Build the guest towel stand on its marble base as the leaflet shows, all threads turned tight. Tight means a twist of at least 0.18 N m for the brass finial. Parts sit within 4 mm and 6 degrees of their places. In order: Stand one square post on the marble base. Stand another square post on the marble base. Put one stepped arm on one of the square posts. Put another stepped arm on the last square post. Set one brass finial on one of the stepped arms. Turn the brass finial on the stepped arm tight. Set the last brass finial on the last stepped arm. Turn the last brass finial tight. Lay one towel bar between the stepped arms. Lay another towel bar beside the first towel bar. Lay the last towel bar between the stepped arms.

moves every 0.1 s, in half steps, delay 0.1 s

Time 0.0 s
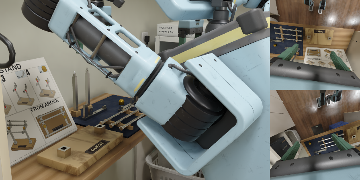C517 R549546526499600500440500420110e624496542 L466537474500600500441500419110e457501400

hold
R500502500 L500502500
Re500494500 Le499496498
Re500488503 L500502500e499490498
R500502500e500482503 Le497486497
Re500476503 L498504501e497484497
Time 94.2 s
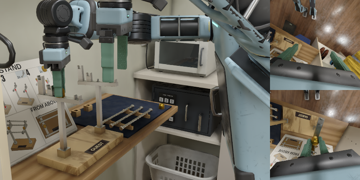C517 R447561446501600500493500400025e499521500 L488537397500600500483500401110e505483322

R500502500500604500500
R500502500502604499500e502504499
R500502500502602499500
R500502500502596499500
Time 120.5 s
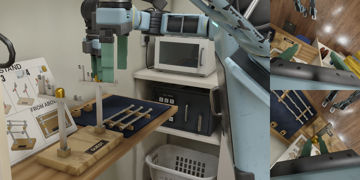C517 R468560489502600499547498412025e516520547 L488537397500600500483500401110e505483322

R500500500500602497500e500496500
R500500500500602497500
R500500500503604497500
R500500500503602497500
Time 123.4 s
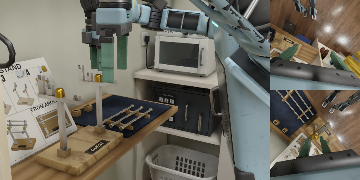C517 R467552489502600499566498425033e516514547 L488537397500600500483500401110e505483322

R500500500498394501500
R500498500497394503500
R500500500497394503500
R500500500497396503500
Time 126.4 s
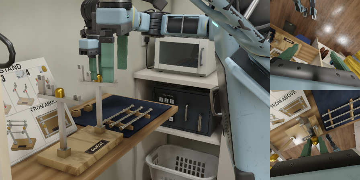C517 R467560489502600498572500570025e516521547 L488537397500600500483500401110e505483322

R501502502503604497500
R500502500502604496500
R500502500502604496500e499496498
R502502499502602496500
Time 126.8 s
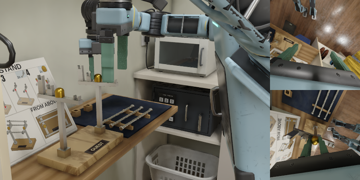C517 R467560489501600498600499500025e516521548 L488537397500600500483500401110e505483322

R502502499502602496500
R500502500502604496500
R500502500502604496500
R500502500503602497500e500494500
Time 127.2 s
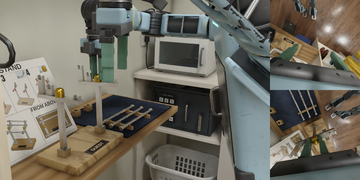C517 R467560489501600498571498430025e516520547 L488537397500600500483500401110e505483322

R502502499503602497500
R500502500503602497500
R500502500500604497500
R500502500502604499500
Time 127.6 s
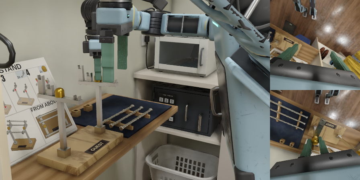C517 R468560489502600499502499400025e516520547 L488537397500600500483500401110e505483322

R500502500502602499500e501496502
R500502500503602497500
R500502500503604497500
R500502500503596497500
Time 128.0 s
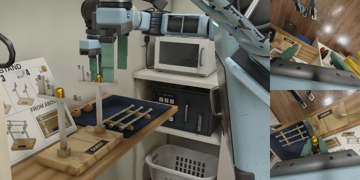C517 R468560489502600499431500427025e516520547 L488537397500600500483500401110e505483322

R500502500502560499500
hold
R500502500500504500500
hold
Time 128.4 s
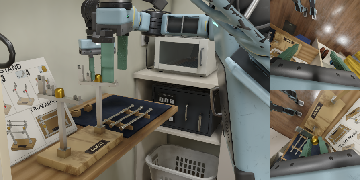C517 R468560489501600499406501466025e516520547 L488537397500600500483500401110e505483322

hold
R498502501500498500510
R498502501500498500508
R500500500
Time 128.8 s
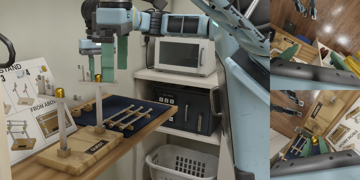C517 R468560489501600499406501466031e516520547 L488537397500600500483500401110e505483322

hold
R500494500500498500500
R498470501500484500500e499478498
R498448501500464500500
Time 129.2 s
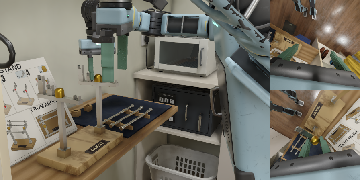C517 R468560489502600499406501465033e516520547 L488537397500600500483500401110e505483322

R500460500498434501500
R500488500497410500500
R500500500498398501500
R497500500497394503500
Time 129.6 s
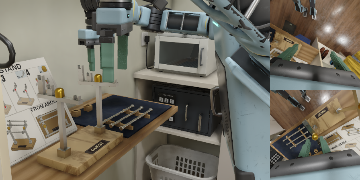C517 R468553489502600499431500427033e516516547 L488537397500600500483500401110e505483322

R500500500497396503500e500498500
R500500500498396501500
R500500500497394503500e501494502
R500502500497394503500e504482505
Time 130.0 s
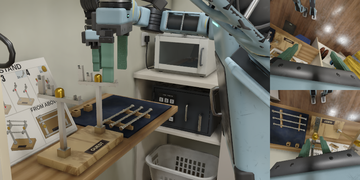C517 R467552489502600499503499400033e516517547 L488537397500600500483500401110e505483322

R500500500497396503500
R500500500498396501500
R500502500498394501500e500500500
R500500500497394503500
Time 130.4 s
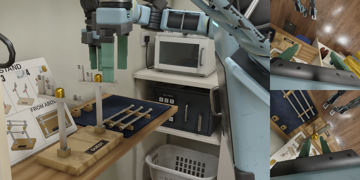C517 R467553489502600498573497432033e516515547 L488537397500600500483500401110e505483322

R500498500497394503500
R500500500497396503500
R500500500497396503500
R500502500498396501500e500498500
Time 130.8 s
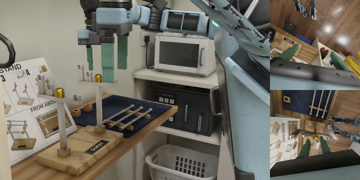C517 R467553489502600498600498505033e516516547 L488537397500600500483500401110e505483322

R500500500498396504500
R500498500497394503500
R501500502498394501500
R500502500497396503500
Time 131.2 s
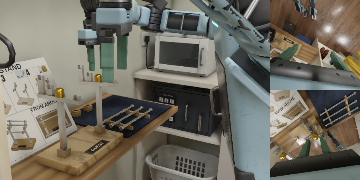C517 R467552489502600498566500575033e516516547 L488537397500600500483500401110e505483322

R499500498497396503500e501500502
R500504500497400503500
R502530499498422501500
R503554500498450501500
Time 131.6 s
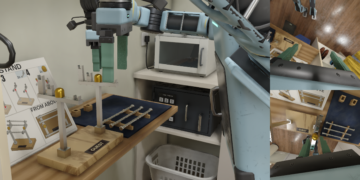C517 R467553489502600498495502600033e516517547 L488537397500600500483500401110e505483322

R500540500498476501500
R498512501
hold
R502500499502500499467
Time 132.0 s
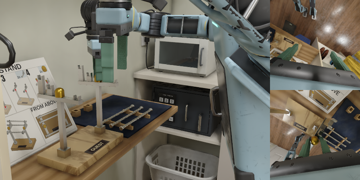C517 R467560489502600498472502596033e516521547 L488537397500600500483500401110e505483322

hold
R500500500500500500500
hold
hold
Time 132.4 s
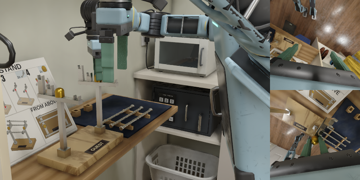C517 R468560489502600499472502596025e516521547 L488537397500600500483500401110e505483322

hold
R500500500502544499500
R500500500502586499500e501496502
R500502500502600499500
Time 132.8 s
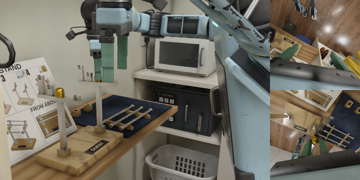C517 R468560489502600498494502600025e516521547 L488537397500600500483500401110e505483322

R500502500503604497500
R500502500503604497500
R500502500503602497500e500496500
R500502500503604497500
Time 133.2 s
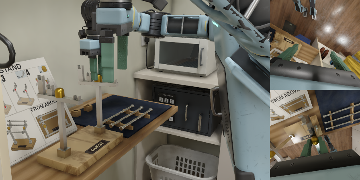C517 R467560489502600498565500576025e516521547 L488537397500600500483500401110e505483322

R500502500503602497500
R501502502502602496500
R501502502502602496500e500496500
R501502502502602496500
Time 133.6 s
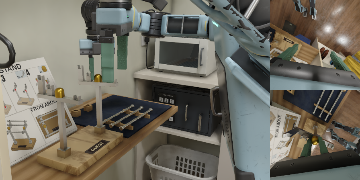C517 R467560489501600498600499508025e516521547 L488537397500600500483500401110e505483322

R502502499502602496500
R502502499502604496500
R502502499502604496500e499496498
R502502499502602496500
